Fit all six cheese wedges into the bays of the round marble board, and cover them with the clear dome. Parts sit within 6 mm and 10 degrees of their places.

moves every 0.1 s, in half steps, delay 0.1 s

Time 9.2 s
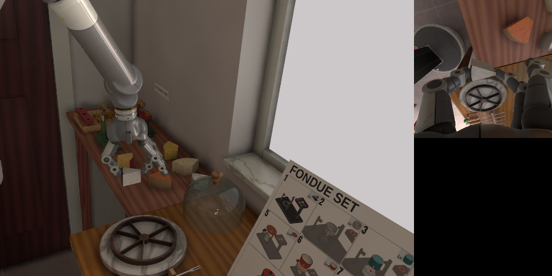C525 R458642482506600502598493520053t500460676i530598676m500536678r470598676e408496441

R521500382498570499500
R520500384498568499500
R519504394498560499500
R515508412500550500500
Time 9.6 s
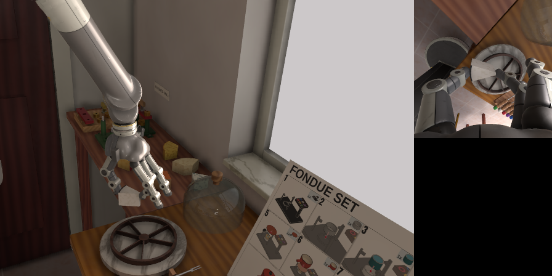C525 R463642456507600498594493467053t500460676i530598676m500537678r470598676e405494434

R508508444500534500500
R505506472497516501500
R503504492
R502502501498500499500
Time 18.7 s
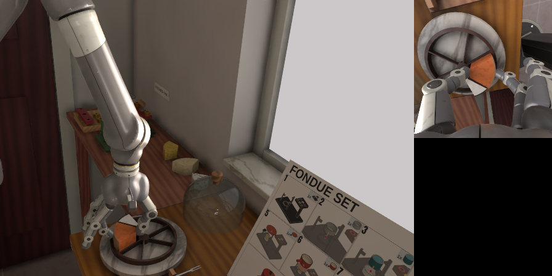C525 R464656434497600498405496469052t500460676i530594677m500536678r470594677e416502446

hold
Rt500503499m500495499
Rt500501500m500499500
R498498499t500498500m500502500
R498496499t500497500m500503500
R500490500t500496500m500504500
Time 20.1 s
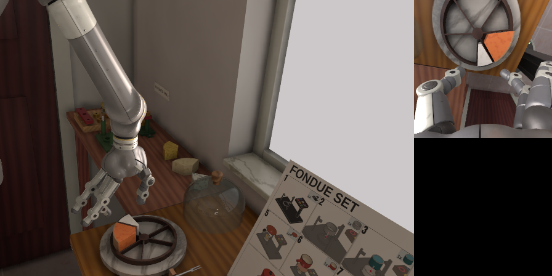C525 R460648453498600497430496429078t500448676i530620661m500550678r470622660e406497449

R476498608502422501500i500503497r500502498
R476500608502424501500i500503497r500501499
R476502608502424501500i500506495
R476500608502424501500i500507494
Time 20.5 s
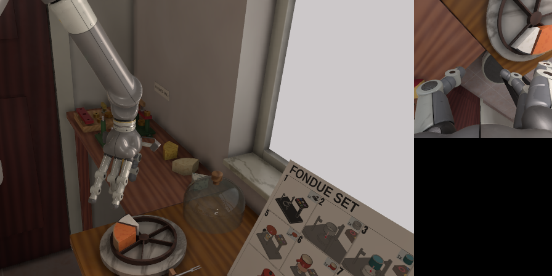C525 R454647478500600496483496402078t500448676i530618663m500550678r470624657e403497455

R477500606500424500500i500508493
R479500607500424500500i500503497
R478500609502424501500
R476500608502424501500e514520526
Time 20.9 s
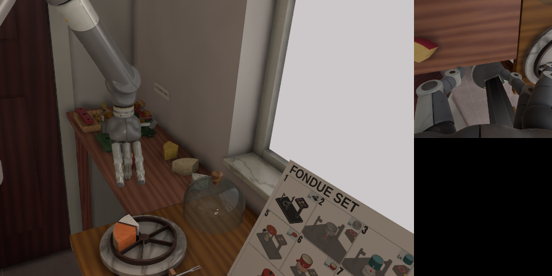C525 R449647502502600496542496409078t500448676i530624657m500550678r470625657e403500463

R477500606502424501500
R479504605502426501500
R477512604502426501500
R479520594500432500500
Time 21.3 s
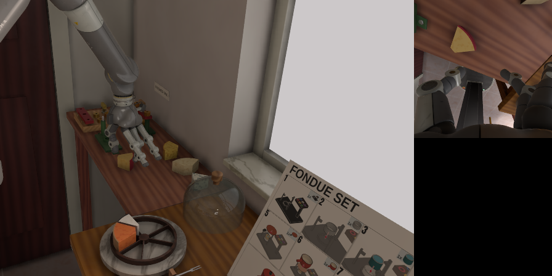C525 R444648526503600498586496449078t500448676i530624657m500550678r470625657e406505470

R484526579500444500500
R489522551502464501500
R496514524502482501500
R499506508
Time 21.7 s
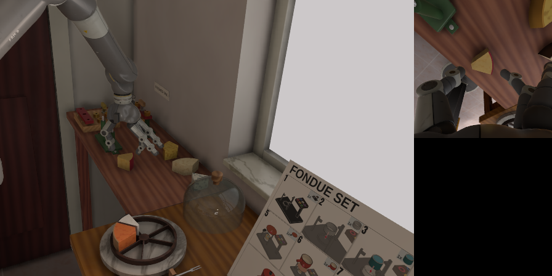C525 R441653541503600498599497484078t500448676i530624657m500550678r470625657e409513479

hold
hold
hold
hold
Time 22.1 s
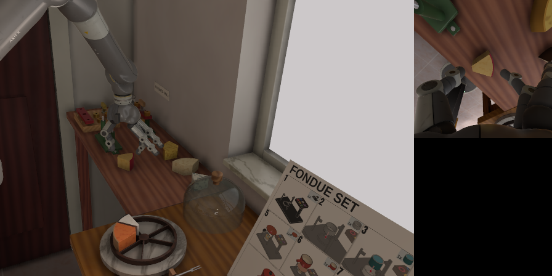C525 R441654542503600499599497485078t500448676i530624657m500550678r470625657e410514480

hold
R501512496t500504500m500496500
R502524494503502499500t500505500m500495500
R501530496t500505500m500495500
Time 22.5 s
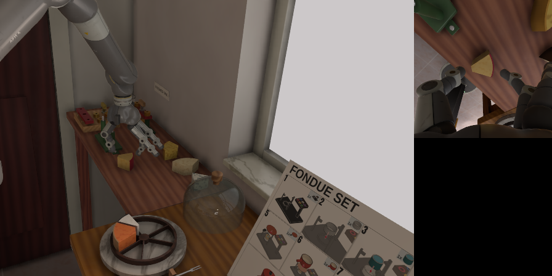C525 R441655541503600499599497484075t500449676i530624657m500548678r470625657e410515480

R500528500t500505500m500495500
R499522502t500505500m500495500
R500514500t500505500m500495500
R501508498t500505500m500495500
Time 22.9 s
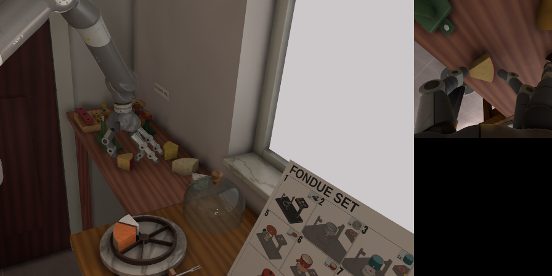C525 R441661541504600500599496484064t500455676i530624657m500542678r470625657e411517482

Rt500505500m500495500
Rt500505500m500495500
Rt500505500m500495500
Rt500502499m500497499
Rt500504499i500496503m500493498r500496503
R500498500t500506499i500493506m500490498r500493506
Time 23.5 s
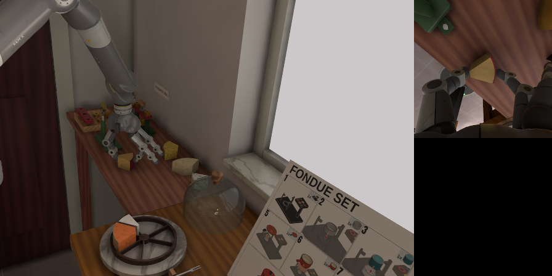C525 R441662541504600500599496484054t500460676i530624657m500538678r470625657e412518482

R501490498t500506499i500492506r500493506
R503476492t500507499i500492506r500492506
R513450468500496500500i500492506r500492506
R526426441500494500500i500492505m500491498r500492506
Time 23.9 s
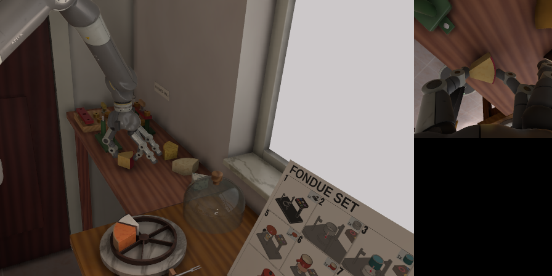C525 R442658540504600500599496484053t500460676i530615664m500537678r470615664e411516481

R542420413499494502500i500492505r500492505e499444415
R552434391499492502500i500492505r500492505e502450408
R557462382499490502500i500492505r500492505e505464417
R556484379497490501500i500492505r500492505e509476429
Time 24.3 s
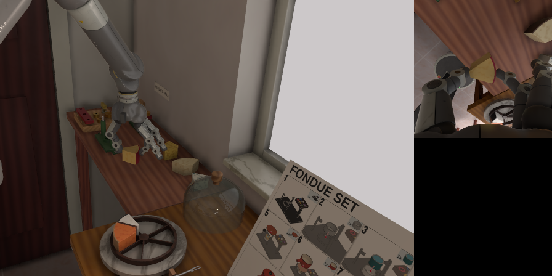C525 R452643519504600501599496490053t500460676i530605671m500537678r470606671e410504464

R555496381498490499500i500491504
R557498380498490499500
R557500380497490501500
R557500380497490501500
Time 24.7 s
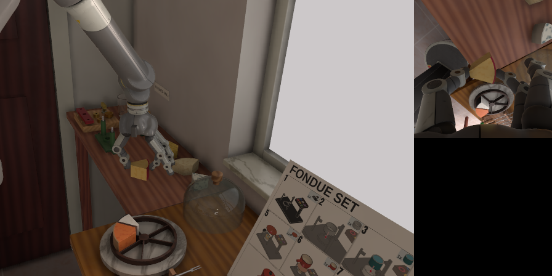C525 R464642492504600500600496498053t500460676i530595675m500537678r470599675e412500449

R557500380500490500500
R555498381500490500500
R555498381498490499500e515506437
R554500383498490499500
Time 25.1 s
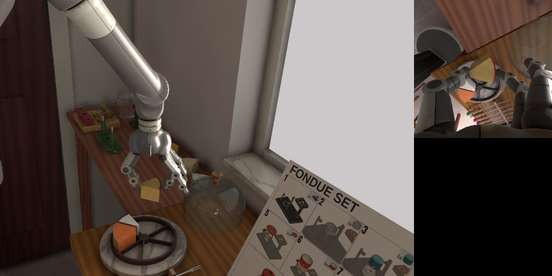C525 R477642465503600500600497507053t500460676i530595676m500537678r470599675e415500435

R548504394498492499500
R540508412498494499500
R527508446500496500500
R513506473500498500500
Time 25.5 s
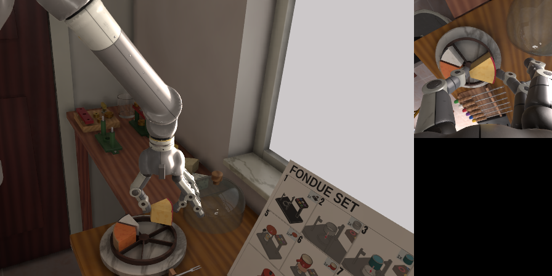C525 R487643444503600500599497513053t500460676i530595676m500537678r470599675e419502423

R505504491
hold
hold
hold
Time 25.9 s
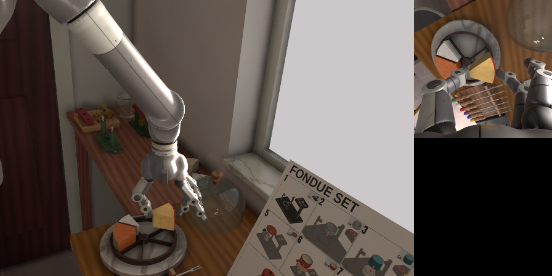C525 R488644442503600500599497513053t500460676i530595676m500537678r470599675e420504422

hold
R499512502500498500500
R499526502
R500534500
R500538500
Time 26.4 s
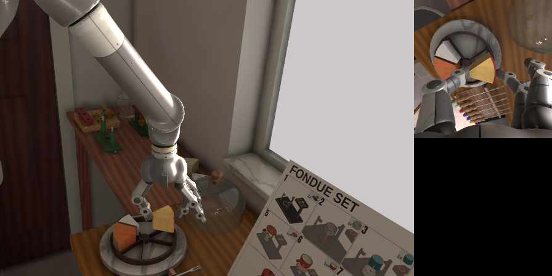C525 R488647442503600500599497514053t500460676i530595676m500537678r470599675e422505422

R499536502
R499530502
R500520500
R499514497
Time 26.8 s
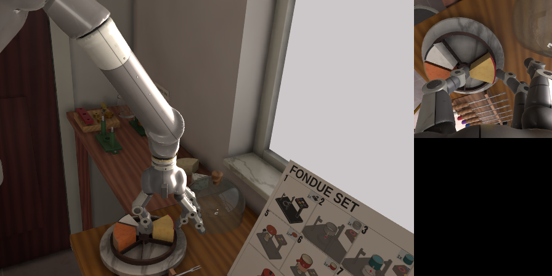C525 R488655442503600500599497514053t500460676i530595676m500537678r470599675e427509423

hold
hold
hold
Rt500505499i500500501m500493499
R500498500t500502500i500500501m500498500
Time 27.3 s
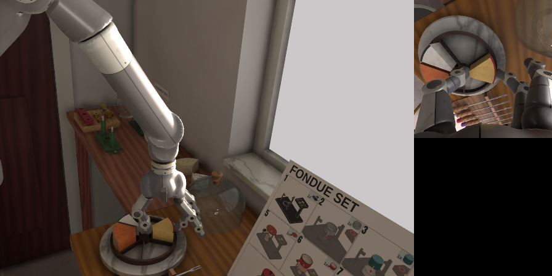C525 R488656442503600500599497514053t500460676i530596676m500537678r470599675e428510423

Rt500499500i500499500m500501500
R499496502t500498500i500499500m500502500
R499488502t500496500i500500499m500503500
R499476502500498500500t500495500m500504500
R492452512500490500500t500488500i500514493m500511500r500512492
